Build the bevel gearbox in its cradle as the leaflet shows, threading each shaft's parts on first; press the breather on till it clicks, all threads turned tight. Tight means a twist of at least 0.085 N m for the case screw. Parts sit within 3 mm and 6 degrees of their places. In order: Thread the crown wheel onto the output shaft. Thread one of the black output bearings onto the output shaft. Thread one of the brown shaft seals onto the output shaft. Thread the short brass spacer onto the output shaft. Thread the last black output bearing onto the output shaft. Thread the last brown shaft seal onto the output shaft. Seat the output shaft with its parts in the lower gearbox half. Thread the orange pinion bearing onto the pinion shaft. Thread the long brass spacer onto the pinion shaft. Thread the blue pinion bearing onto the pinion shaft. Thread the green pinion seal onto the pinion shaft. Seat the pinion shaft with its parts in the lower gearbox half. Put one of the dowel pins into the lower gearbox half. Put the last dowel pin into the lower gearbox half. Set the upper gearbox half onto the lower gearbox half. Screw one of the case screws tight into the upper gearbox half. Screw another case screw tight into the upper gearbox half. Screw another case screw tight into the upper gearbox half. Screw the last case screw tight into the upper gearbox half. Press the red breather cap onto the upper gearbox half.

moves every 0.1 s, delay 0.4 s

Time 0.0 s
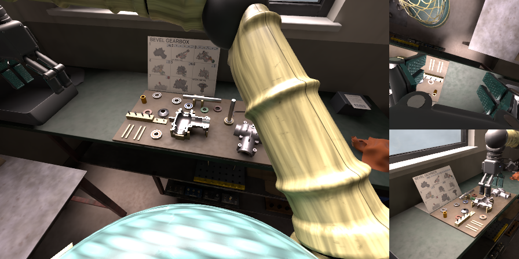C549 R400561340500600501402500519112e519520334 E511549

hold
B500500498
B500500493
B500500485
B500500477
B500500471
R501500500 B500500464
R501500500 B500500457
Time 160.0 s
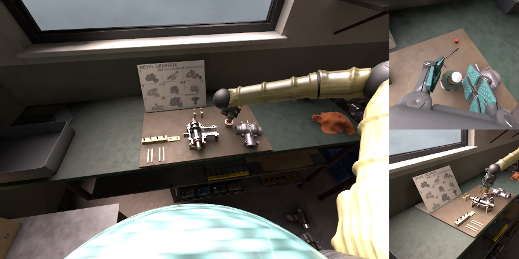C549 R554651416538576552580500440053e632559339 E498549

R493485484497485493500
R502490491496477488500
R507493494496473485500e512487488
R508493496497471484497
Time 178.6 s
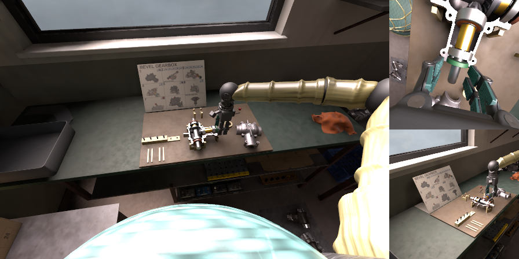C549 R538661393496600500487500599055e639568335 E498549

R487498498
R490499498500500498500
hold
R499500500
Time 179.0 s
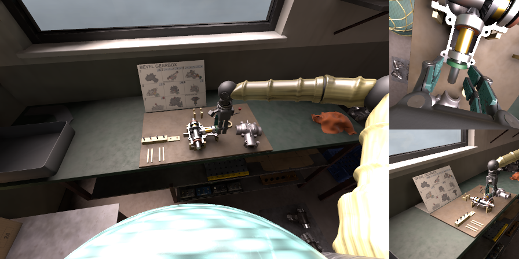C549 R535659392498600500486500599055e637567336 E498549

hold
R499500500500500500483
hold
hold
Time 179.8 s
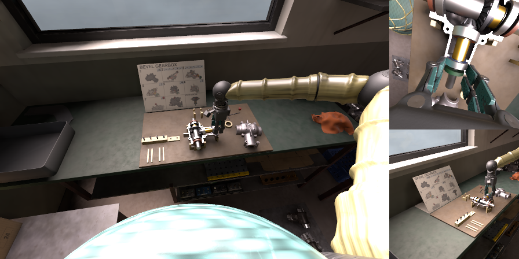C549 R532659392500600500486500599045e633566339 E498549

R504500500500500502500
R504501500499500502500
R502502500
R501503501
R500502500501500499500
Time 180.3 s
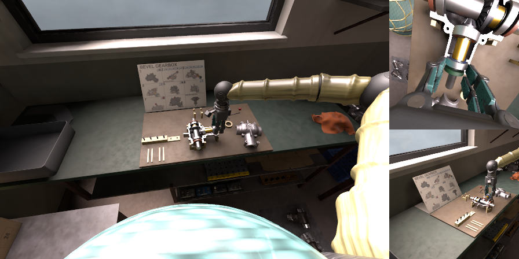C549 R533659392498600500486499599045e635566338 E498549

R500501500
R499499500500500499500
R499500500500500499510
hold
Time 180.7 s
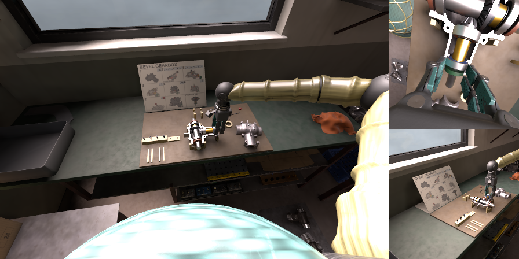C549 R533661392496600499486500599045e636567337 E498549

hold
hold
hold
hold
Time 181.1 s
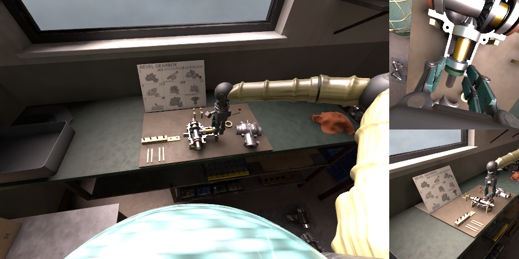C549 R533661392498600500487500599054e635567338 E498549

R500492500
R498484500500499500500
R488479499500496499500
R475478499500492499490
R459481500500487500500e474495518
R448487500500483500482
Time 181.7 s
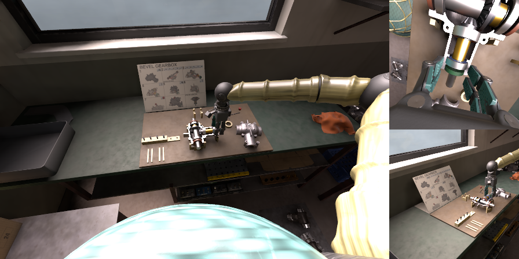C549 R533660392497600500487500599055e635567337 E498549

R444493499500482499500
R442495499500482499488
R442501498500482500500
R445509498501482500494e453511521
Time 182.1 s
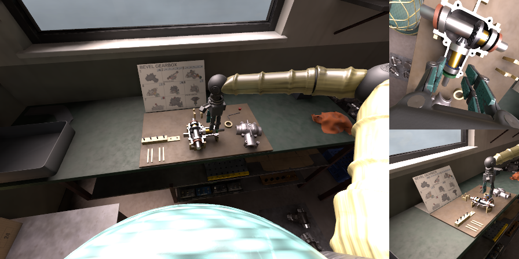C549 R522651392498600500475499597045e628563342 E498549

R453523499501481500500e459517517
R463535499500482501500e465521513
R478536500500486501500e478522508
R490529500501490500500
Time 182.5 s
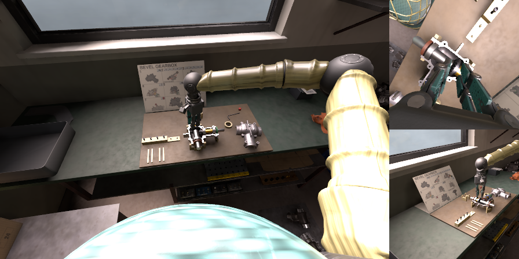C549 R494650392500600499446500584020e602564356 E498549

R497516500501494500500
hold
hold
hold
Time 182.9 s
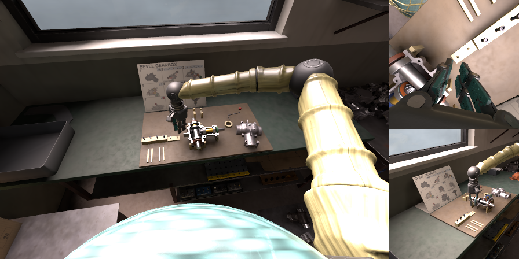C549 R481662391500600499428501570018e591570360 E498549

R501507501
R501514501
R501515500
R500512500
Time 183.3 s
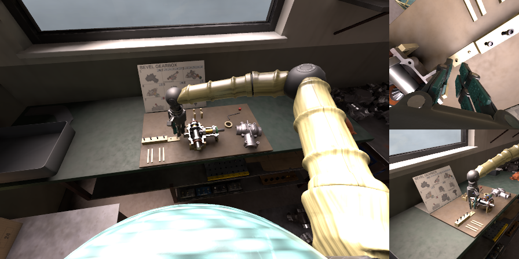C549 R480666391500600500425500566018e590573360 E498549

R500507500
hold
hold
R500500500500500501482
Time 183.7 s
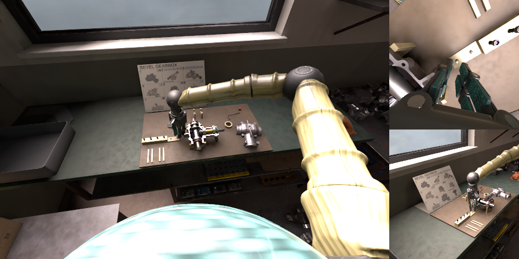C549 R480671392500600500425500566018e589575360 E498549

hold
R500500500500500500500
hold
hold
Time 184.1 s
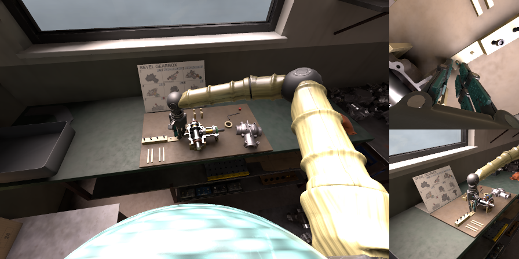C549 R480673392500600500425500566018e589576361 E498549

hold
hold
hold
R500494499
R500486500
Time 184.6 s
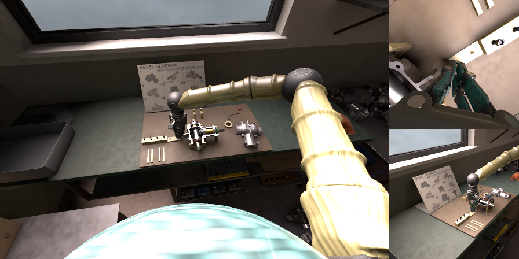C549 R480673392500600500425500566005e589576361 E498549

R503475502500495500500
R507466504500489500500
R517462509500483500500e518482494
R528464513499479500500e526485491
R538473517499477500500e533490488
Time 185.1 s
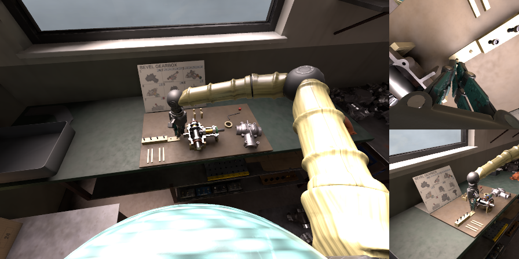C549 R480669392500600500424500565004e590574360 E498549

R543483519500477500500e533493487
R546495518500483500500
R546503518500490500500
R536510514
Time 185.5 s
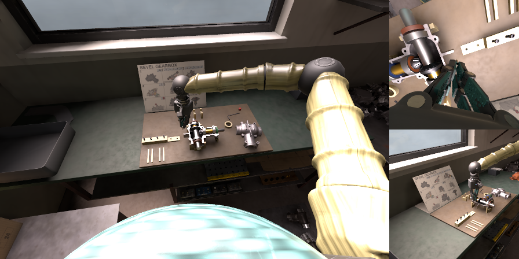C549 R490653397499600500409500542004e598567358 E498549

R523513508500499499500
R510509504
hold
hold
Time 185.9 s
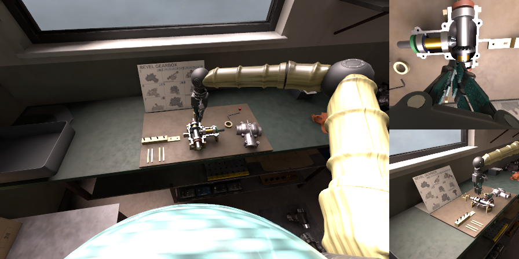C549 R510651405499600499402499521004e612565352 E498549

hold
R499503497
R499505494
R499507493
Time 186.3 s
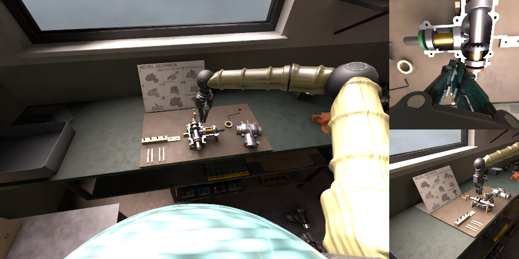C549 R514654406500600499402500520005e616566350 E498549

R499507494
R499507496
R499507498
R499505499
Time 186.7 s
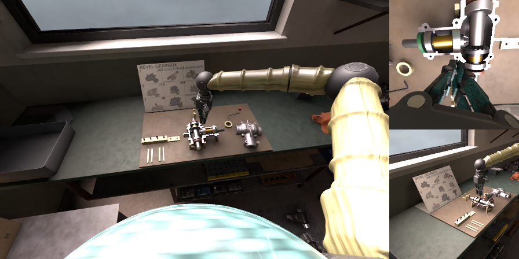C549 R514656404500600500402500520005e616567350 E498549

R500505500
hold
hold
R501504500501500500500
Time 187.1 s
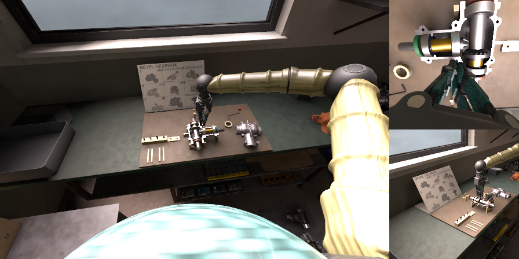C549 R513658403500600499402500520005e616568350 E498549

R502502500
R501502501
hold
R499502501
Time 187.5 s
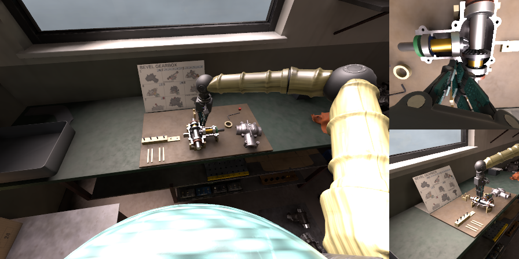C549 R513658403500600499402500520004e616568350 E498549

R498502501
R498502500
R498501499
R498499498
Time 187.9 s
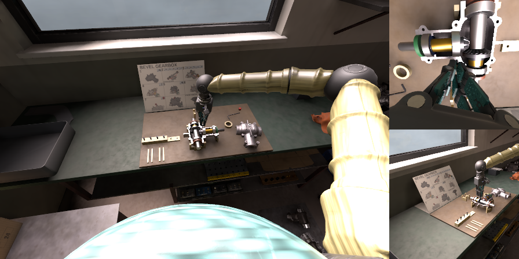C549 R514658404500600499402500520005e616568350 E498549

R499499497
R500499497
hold
R501499498
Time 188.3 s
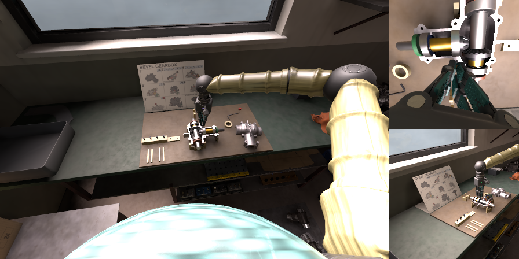C549 R513659403500600500402500520005e615568350 E498549

R502499499
R502499500
R502500501
R501500502
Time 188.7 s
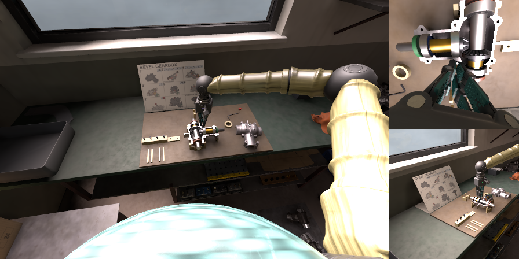C549 R513659403500600500402500520005e616568350 E498549

R500500502
R500501501
R500501500
R500501500
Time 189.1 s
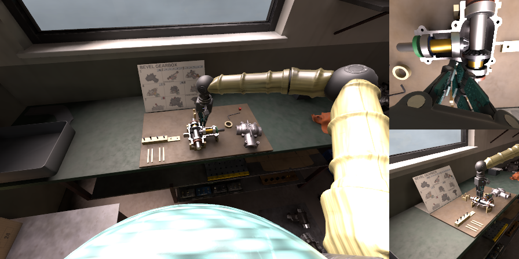C549 R514659403499600500402499520005e616568350 E498549

hold
hold
R500502500e501506500
R500504500e501507500
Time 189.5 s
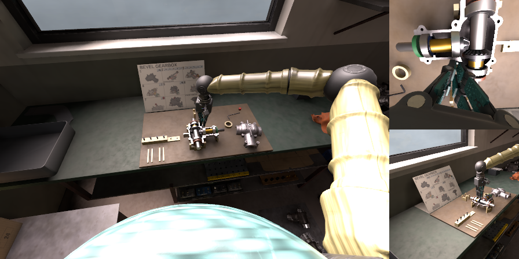C549 R513659403500600500402500520005e616568350 E498549

R500505500e500502500
R500506500500500500510
R501506499500500500507
R501504499
hold
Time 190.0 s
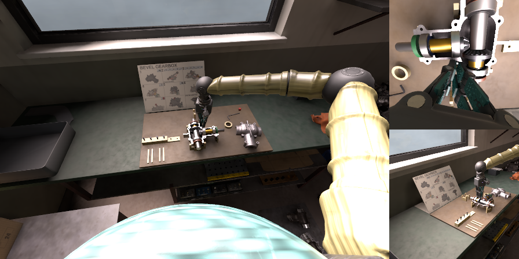C549 R513660403500600500402500520005e616570350 E498549

hold
R499500500
hold
hold
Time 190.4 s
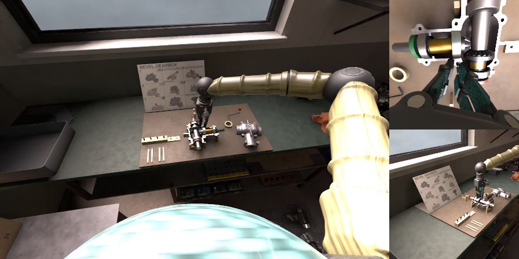C549 R514661403499600499402499520013e616570350 E498549

R499492500
R497483499500502500500
R489474496500511499500
R479470492500521499500
R468472489500528500500
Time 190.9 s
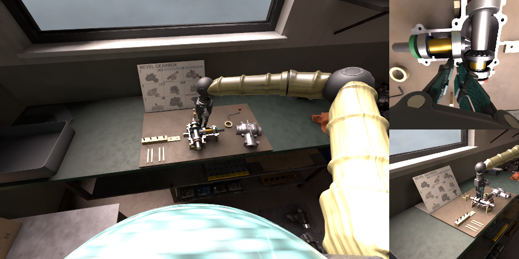C549 R514661403499600499402499520013e616570350 E498549

R462477486500533500503e476489510
R459488484500534499500
R458499484500534499503
R460513484500535500500
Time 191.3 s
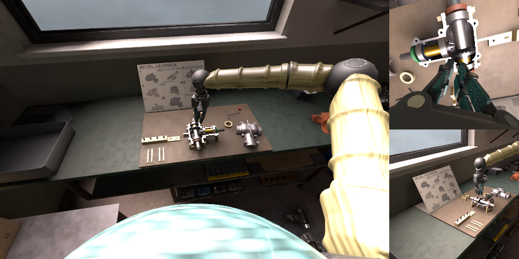C549 R507650401499600500409500542013e613564351 E498549

R464525484500535500500
R469535485500534500500e473518510
R472538486500533501500e474523509
R479533489500527500500e481518506
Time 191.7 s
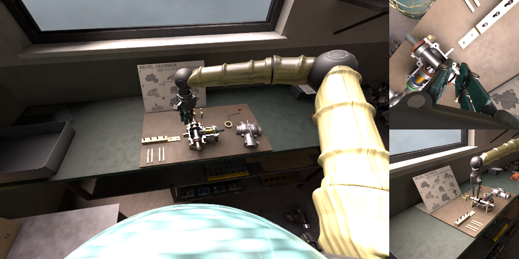C549 R489647394500600500442500582017e601561356 E498549

R485524492500520500500e486513504
R493512496500511501500
R498503498
hold
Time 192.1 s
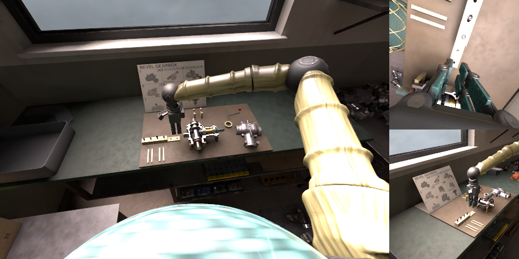C549 R475663387500600500493500600017e586568361 E498549

hold
R500508500
R500515501
R500516501
